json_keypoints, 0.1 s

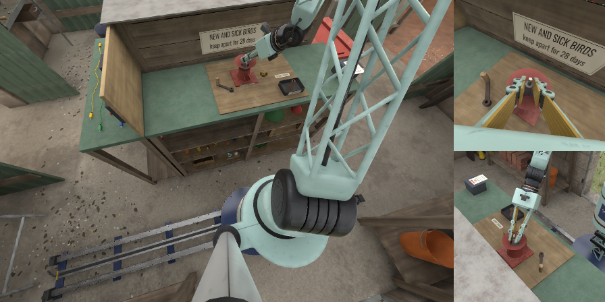R 821 -129 137, 64 30 -71, 42 -91 0, 21. Camera 38 195 703, 40 -11 -91, -26 -97 0
{"arm": {"points": [743.7, -165.3, 221.3, 812.1, -110.7, 136.7, 829.4, -147.8, 136.7]}}

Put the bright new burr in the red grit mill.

{"arm": {"points": [743.8, -165.3, 220.4, 807.4, -100.9, 135.7, 833.9, -157.3, 135.7]}}
